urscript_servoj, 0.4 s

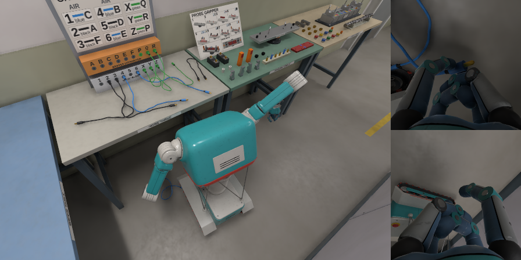R joints 50 148 -88 127 -61 45 -9, 163 -588 509, -28 0 -96, -94 18 27, 0, tips 0 18 95, 15 0 123, 0 -16 67, -15 0 123. L joints 8 34 -24 101 -164 71 104, 293 338 126, 2 8 -100, 30 95 8, 0, tips 0 -18 95, 9 0 123, 0 16 67, -13 0 125. Torso joints 17. Base. Camera -424 404 1597, 55 -29 -78, -45 -89 1
servoj([0.8793, 2.5756, -1.5366, 2.2194, -1.0692, 0.7841, -0.1502]) # right
rq_move(255) # right
set_thumb([0.000, 0.018, 0.095]) # right
set_index([0.015, 0.000, 0.123]) # right
set_middle([0.000, -0.016, 0.067]) # right
set_ring([-0.015, 0.000, 0.123]) # right
servoj([0.1349, 0.5884, -0.4124, 1.7706, -2.8593, 1.2428, 1.8139]) # left
rq_move(255) # left
set_thumb([0.000, -0.018, 0.095]) # left
set_index([0.009, 0.000, 0.123]) # left
set_middle([0.000, 0.016, 0.067]) # left
set_ring([-0.013, 0.000, 0.125]) # left
set_torso([0.017])
set_base([0.000, 0.000, 0.0000])

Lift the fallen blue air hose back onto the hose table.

set_thumb([0.000, 0.023, 0.084]) # right
set_middle([0.000, -0.016, 0.075]) # right
servoj([0.1127, 0.6125, -0.3967, 1.7984, -2.8461, 1.2437, 1.8092]) # left
set_thumb([0.000, -0.024, 0.085]) # left
set_index([-0.005, 0.000, 0.114]) # left
set_middle([0.000, 0.017, 0.076]) # left
set_ring([0.002, 0.000, 0.117]) # left
set_base([0.000, 0.000, -0.0001])
